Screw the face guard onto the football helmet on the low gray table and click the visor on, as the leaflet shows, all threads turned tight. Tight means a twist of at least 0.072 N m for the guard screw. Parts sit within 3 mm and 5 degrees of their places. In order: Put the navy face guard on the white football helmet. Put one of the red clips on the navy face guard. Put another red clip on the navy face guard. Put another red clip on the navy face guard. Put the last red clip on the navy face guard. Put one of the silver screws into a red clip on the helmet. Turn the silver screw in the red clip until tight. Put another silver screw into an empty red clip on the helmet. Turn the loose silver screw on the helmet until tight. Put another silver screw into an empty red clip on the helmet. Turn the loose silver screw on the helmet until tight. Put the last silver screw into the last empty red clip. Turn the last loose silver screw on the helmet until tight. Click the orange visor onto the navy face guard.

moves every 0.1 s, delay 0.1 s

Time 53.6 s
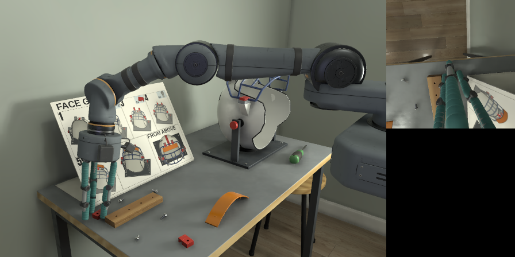C518 R434611427488597481401489504034e499521435

hold
hold
R499500500500500500486
hold
hold
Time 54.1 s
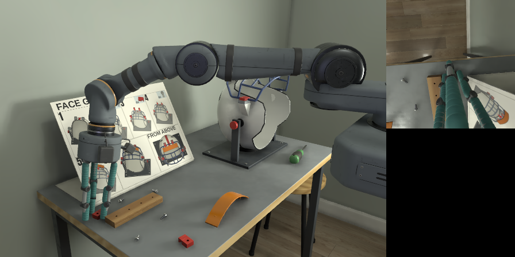C518 R434611427488597481401489504030e499521435

hold
hold
hold
R500499500500500500495
R500497500
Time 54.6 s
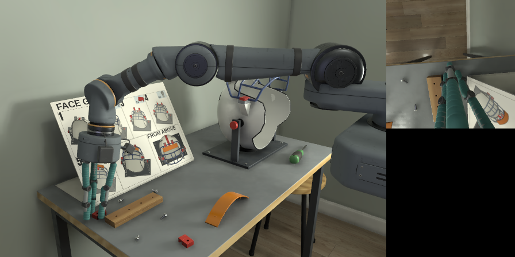C518 R434611427488597481401489504024e499521435

R501493500
R501486500
R500481500
R500485500
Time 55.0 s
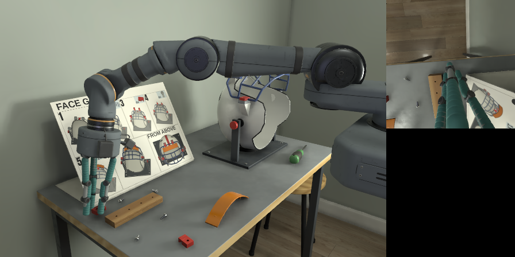C518 R434605427488597481401488505024e499516436

R500493500
R500498500
hold
hold
R502496503500501501500
